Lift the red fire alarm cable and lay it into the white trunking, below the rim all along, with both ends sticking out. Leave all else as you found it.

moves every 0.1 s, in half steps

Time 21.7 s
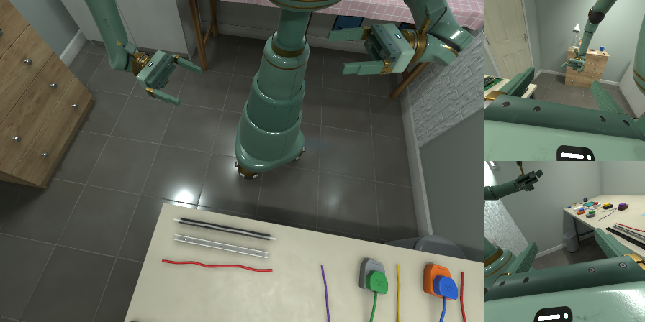C565 R469619356590507457457504410110e432544389 L553581348400506497498515599110e616572422

hold
R500498500
L500504500e510502498
L500508502e518506499
Re491498495 L502512502e518510499
Re489496494 L500516500e514514498
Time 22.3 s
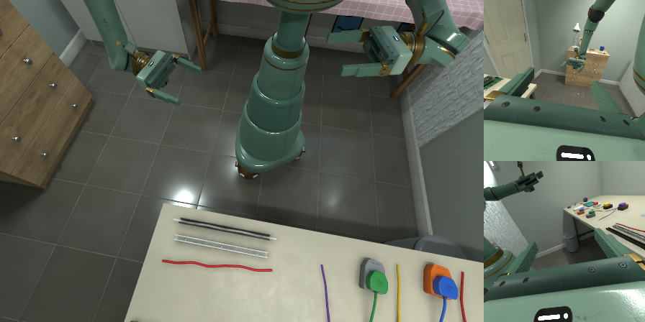C565 R469619356590507457457504410110e430544389 L553583348400506497498515599110e619573422

R500498500e486496492 L500522500e514518498
Re486496490 L500524502e514522498
Re486496488 L502526500e512526498
Re485498486 L502530500e512528498
Re487498484 L500534500e512532498
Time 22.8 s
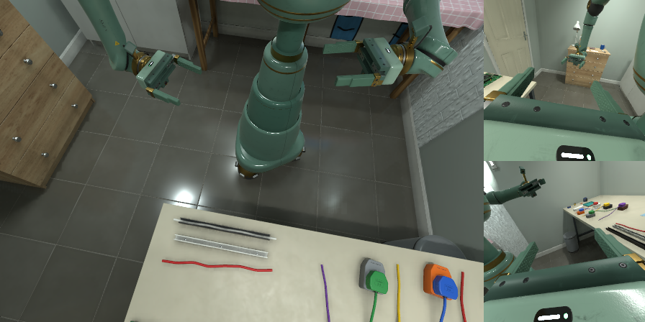C565 R469619356590507457457504410110e426543386 L553590348400506497498515599110e623579421

R500498500e489498482 L500536502e512534498
Re490498479 L500538500e510536498
Re492500479 L500540500e510538498
R502498500e494500479 L500542502e510540498
Re496500478 L502542500e510538498
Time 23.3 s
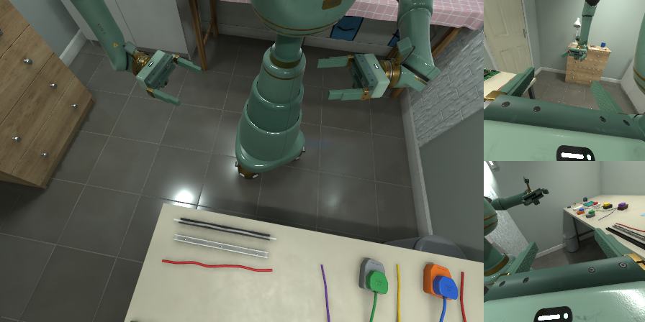C565 R469619356590507457457504410110e424542380 L553601348400506497498516599110e625589420

Re498502476 L500544500e508538497
R500498500e500504476 L500544502e508540499
Re501504473 L500544500e510540498
Re505506471 L500542500e510540496
Re507506470 L502542500e510540498
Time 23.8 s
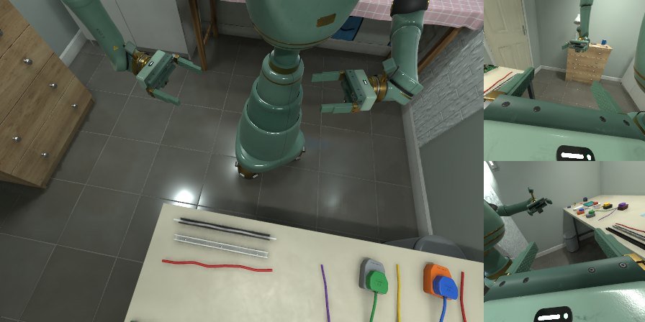C565 R469618356590508457457503410110e424542372 L553614348400506497498516599110e628600419

Re509508472 L502540502e510540498
Re509510472 L500538502e510540498
Re511510472 L500534500e510540498
Re513512471 L500532500e512540498
R502500500e514512473 L500530500e512536498
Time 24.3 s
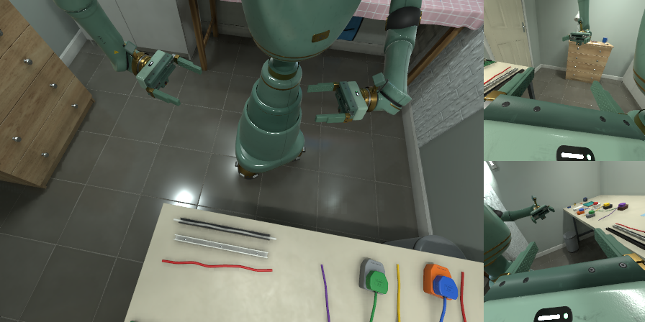C565 R469618356590508457457503410110e427544364 L553624348400506497498516599110e631611419

Re511510480 L500526502e508528499
Re507510484 L500522502e506522499
Re506510489 L500520502e506518497
Re505508491 L500516500e508514497
R500502500 L500510500e506510497
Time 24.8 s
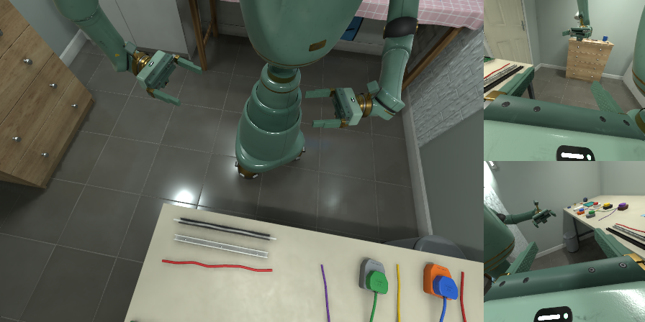C565 R469618356590507457457503410110e430546359 L553630348400506497498516599110e633618418

L500506500e506506499
Le504500499
L500502502
hold
hold
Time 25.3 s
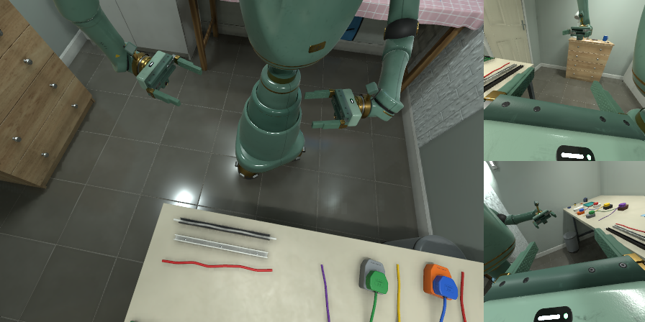C565 R469619356590507457457503410110e430546359 L553631348400506497498516599110e633618418

hold
R500502500 L500502500
R500508500e500510500 L500508500502500500500e506508497
R500518500e500520500 L500518500e510518496
R502528500e500530498 L500530500e510530496
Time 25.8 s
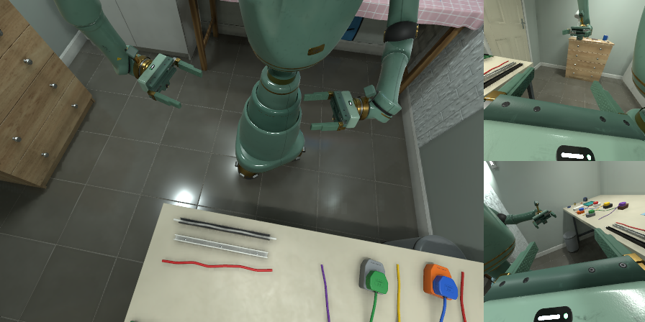C565 R469621356590507457457503410110e430548359 L553633348400507497498515599110e634620417

R502536500e501538496 L500536500e508538497
R500544502e500546498 L500544502e508542497
R500552502e498552502 L502552500e506544497
R500548500e500550498 L502550500e504544497
R500542500e503544493 L500544500e506542497
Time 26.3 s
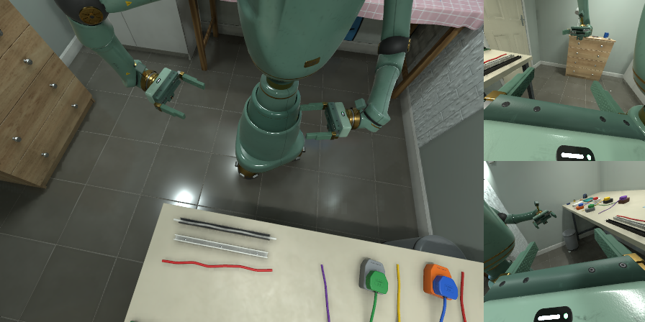C565 R469634356590507457457503410110e430561359 L553646348400507497498515599110e636632416

R500540500e503540493 L500540500500500502500e508540497
R500536500e503540493 L500536502e510542496
R500538500502500500500e505540491 L500538502500500500500e510544498
R500540500e505544491 L500542500e508544497
R500542502e503546493 L500544500e506544497
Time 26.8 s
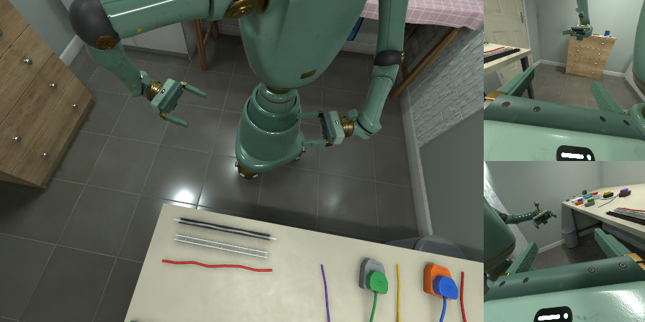C565 R469645356590507458457504410110e431573357 L553657348400506497498515599110e638643416

R500540500e503544491 L500540502e508542497
R500540500e503544491 L500540502e508542497
R500538500e505542491 L500538500e508542497
R500536500e504540489 L500536500e510542496
R500538502e504542489 L500538500e510542496
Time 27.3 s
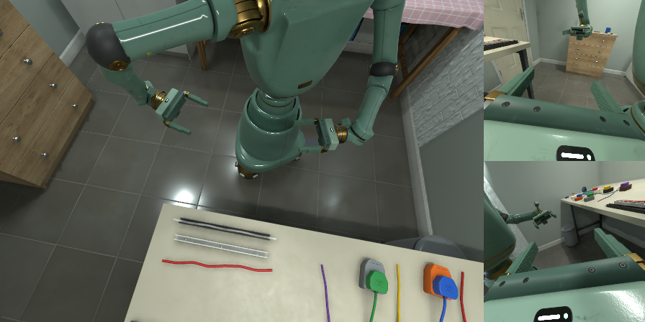C565 R469656356590507458457504410110e432585354 L553669348400506497498515599110e640655415

R502538502e504544489 L500538500e509542494
R500538500e504544489 L500538502e510542496
R500540500e505546491 L500540502e510542496
R500538502e505544491 L500538502e509542494
R500538502e504544489 L500538500e511542494
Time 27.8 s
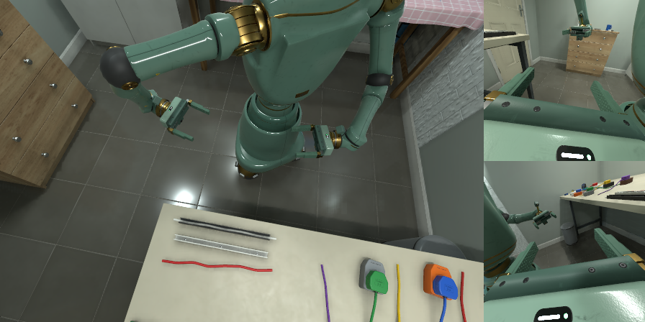C565 R469668356590507458457504410110e433597351 L553681348400506497498515599110e643667414

R500540500e504546489 L500538500e511542494
R500540500e504546489 L500538500e511542494
R500532500e506542487 L498532502e513540494
R500524500498500500500e507536484 L500524502e517538491
R500516502e504526489 L500514500e515524493
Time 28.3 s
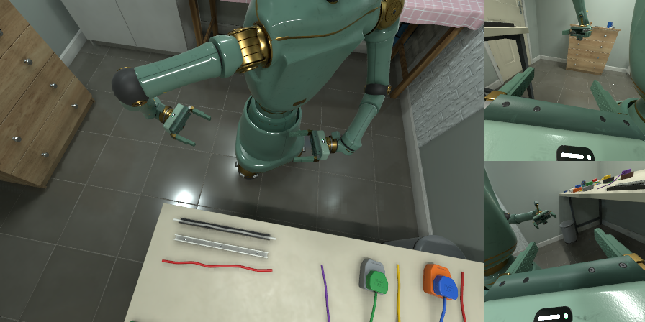C565 R469677356590507457457503410110e434609348 L553690348400506497498515599110e647678412

L500504500
hold
hold
L500502500500500500500
hold
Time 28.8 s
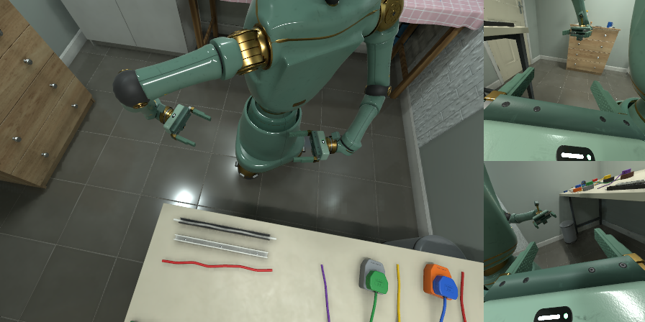C565 R469677356590507458457503410110e435610347 L553690348400506497498515599110e648679411

R504500497500502498500 L500500502
R521500480498512498500
R542502460496524499500
R558502447493532497500
R563500440493534495500
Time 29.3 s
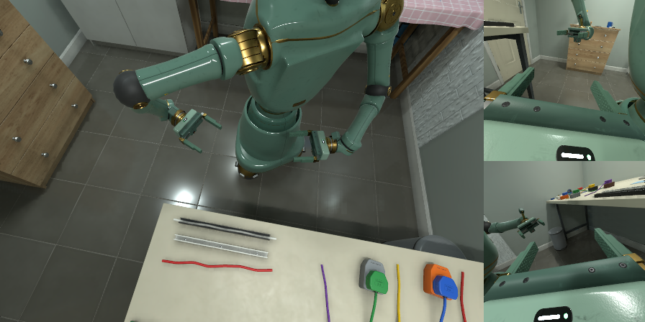C565 R477678348582504444443502418110e435611347 L553690348400506497498515599110e648679411

R562500438493536495500
R561500441493538495500
R559498443493538495500
R557498443493536495500
R553496444495536495500
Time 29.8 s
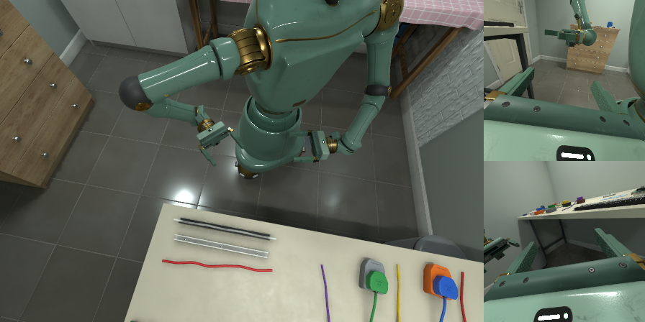C565 R496677330555494417417501445110e433619351 L553690348400506497498515599110e648679411

R548494447495536495500
R544492450495536495500
R540490450495538495500
R536488453495538493500
R532486454495536493500
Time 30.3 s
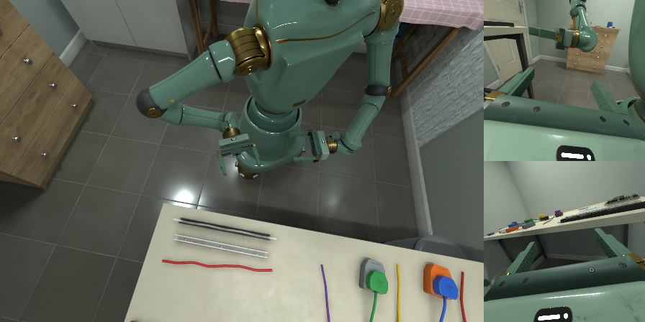C565 R507675316523487403403505477110e435638358 L553690348400506497498515599110e648679411

R525486455497536492500
R521484456499538492500
R517480456499538492500
R513478457499536492500
R509474458503536491500
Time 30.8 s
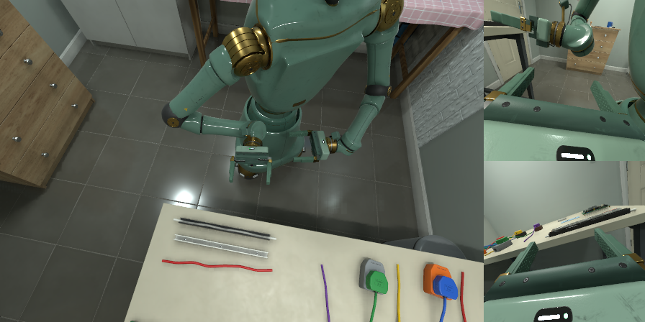C565 R512670305490485402401511508110e447660364 L553690348400506497498515599110e648679411

R505470459505536491500
R499466462504534489500e564556493
R495462462506534489500e567550486
R491460463508534488500
R487460464508534486500
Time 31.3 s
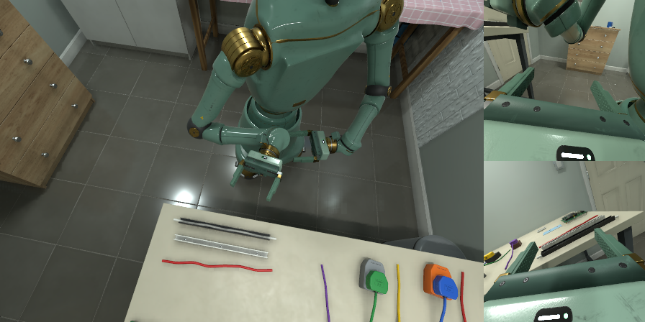C565 R511659292454494411413520544110e466675362 L553690348400506497498515599110e648679411

R484462464510532486500
R481466461510532486500
R479474459510530486500
R476478457512530486500
R474484456514530485500
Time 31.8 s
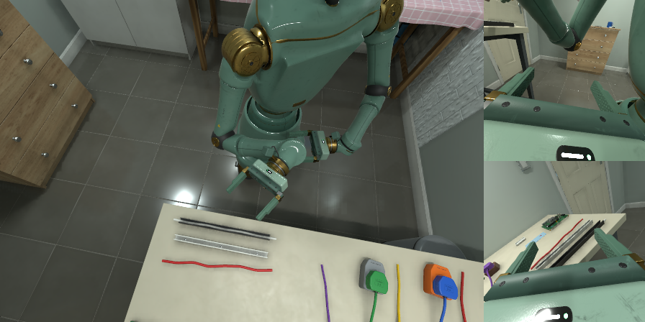C565 R505651281430511430433524570110e488682354 L553690348400506497498515599110e648679411

R472490454514528485500
R472494454513528483500
R470496455513528483500
R469500453513526483500
R468502455513526483480
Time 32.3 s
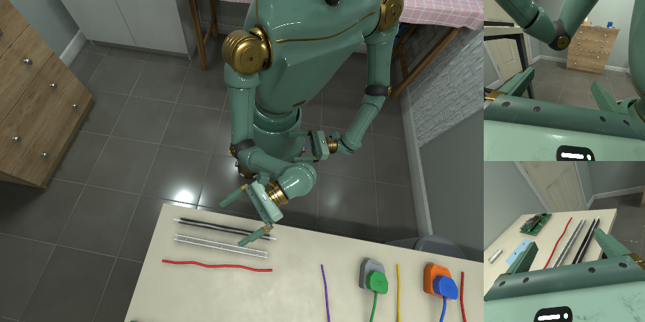C565 R497650269418530451456522587110e506678341 L553690348400506497498515599110e648679411

R468504455513526481500
R468506457513524481471
R468508459513524481500
R468510459513524481481
R468514457513522481500
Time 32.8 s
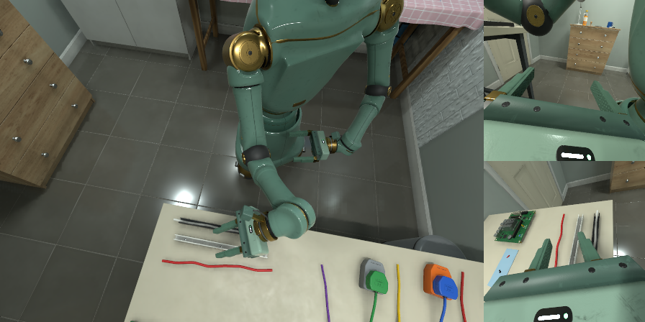C565 R489653256417551476482515597051e517666327 L553690348400506497498515599110e648679411

R466516457513522481480
R464516456513522481500
R464516456513522481500
R465514462511520482500
R470512471509516482500
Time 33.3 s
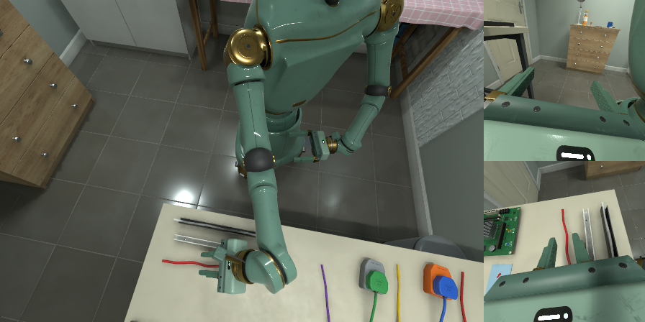C565 R480658245425567501504502600031e517646312 L553690348400506497498515599110e648679411

R481506485504510489500
R491500495
hold
hold
R496500501500500500500
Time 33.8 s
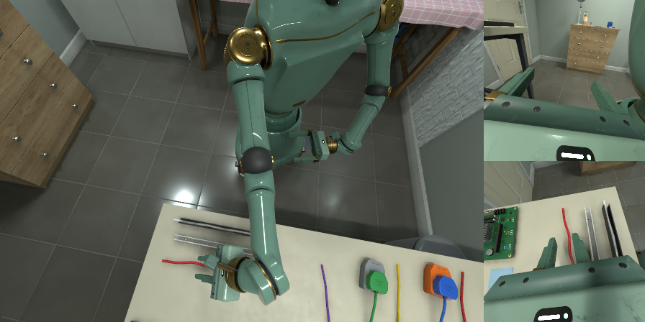C565 R478659242429570506508500600031e515640309 L553690348400506497498515599110e648679411

hold
R502508502500500500495
R509526503500498500500
R513542502
R512550500
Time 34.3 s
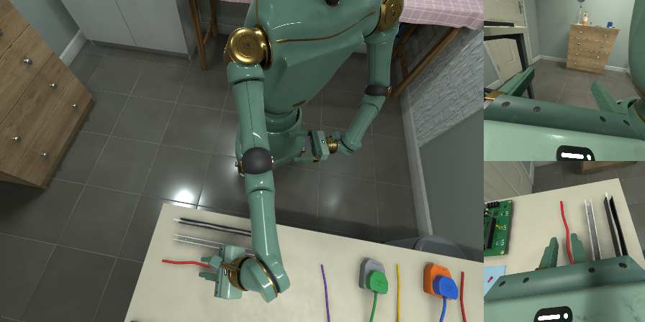C565 R480666242429570506507500600026e516642310 L553690348400506497498515599110e648679411

R508548501
R504542501
R500528502
R500514502
R500506500
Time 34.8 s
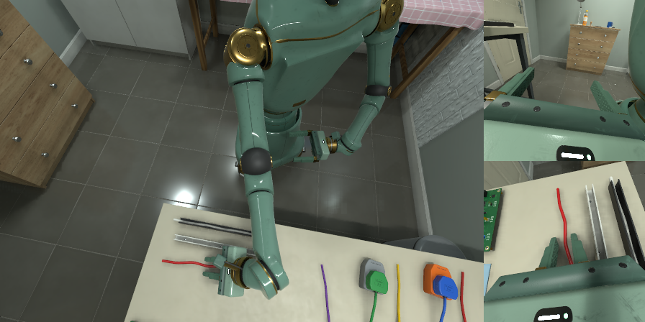C565 R481673243429570505507500600026e515645312 L553690348400506497498515599110e648679411

hold
hold
R500506500500498498475
hold
hold
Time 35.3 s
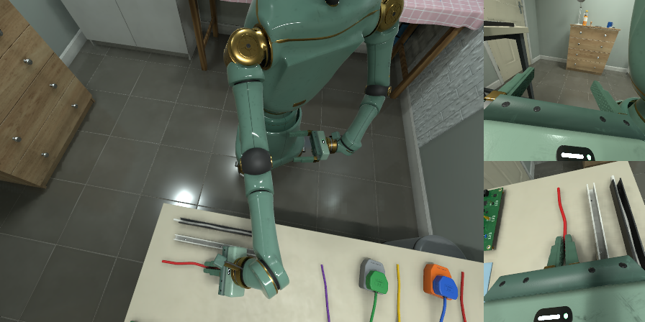C565 R481674242429570504507501600006e515645312 L553690348400506497498515599110e648679411

hold
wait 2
R499486504
R499464506
R501448516500504500500e506496501
R506452532500508500500e514508508
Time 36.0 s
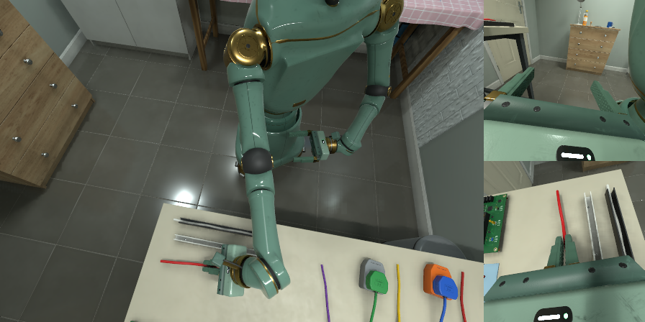C565 R481669243429571505507500600006e516645312 L553690348400506497498515599110e648679411

R507472550502510502500
R507492562502512502500
R505508554500512502500
R504518536
R501514516502504500500
